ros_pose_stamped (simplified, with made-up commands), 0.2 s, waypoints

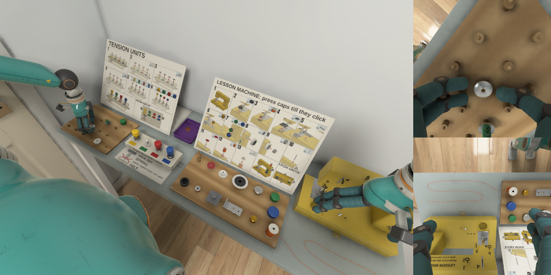R 355 -467 245, 0 0 -100, 0 100 0, 126, tips 0 -75 146, 12 74 147, -12 74 147. L 412 462 7, -1 0 -100, 80 60 0, 34, tips 0 26 129, 12 -25 130, -12 -25 130. Base. Camera 78 -225 656, 61 25 -75, 44 -90 6
right_pose: {position: {x: 0.3554, y: -0.4666, z: 0.2448}, orientation: {x: 0.001, y: 1.000, z: 0.000, w: 0.000}}
right_gripper: {position: 0.1261}
right_thumb: {thumb_x: 0.0000, thumb_y: -0.0749, thumb_z: 0.1456}
right_index: {index_x: 0.0115, index_y: 0.0736, index_z: 0.1467}
right_middle: {middle_x: -0.0115, middle_y: 0.0736, middle_z: 0.1467}
left_pose: {position: {x: 0.4116, y: 0.4619, z: 0.0074}, orientation: {x: -0.449, y: -0.894, z: 0.001, w: 0.002}}
left_gripper: {position: 0.0336}
left_thumb: {thumb_x: 0.0000, thumb_y: 0.0259, thumb_z: 0.1292}
left_index: {index_x: 0.0115, index_y: -0.0248, index_z: 0.1302}
left_middle: {middle_x: -0.0115, middle_y: -0.0248, middle_z: 0.1303}
base: {forward: 0.0000, left: 0.0000, turn_left: 0.000}

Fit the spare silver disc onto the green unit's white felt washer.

right_pose: {position: {x: 0.3553, y: -0.4665, z: 0.2449}, orientation: {x: 0.001, y: 1.000, z: 0.000, w: 0.000}}
left_pose: {position: {x: 0.4116, y: 0.4619, z: 0.0034}, orientation: {x: -0.448, y: -0.894, z: 0.000, w: 0.001}}
left_gripper: {position: 0.0335}
left_thumb: {thumb_x: 0.0000, thumb_y: 0.0254, thumb_z: 0.1292}
left_index: {index_x: 0.0115, index_y: -0.0244, index_z: 0.1301}
left_middle: {middle_x: -0.0115, middle_y: -0.0244, middle_z: 0.1302}
base: {forward: 0.0003, left: -0.0003, turn_left: 0.000}
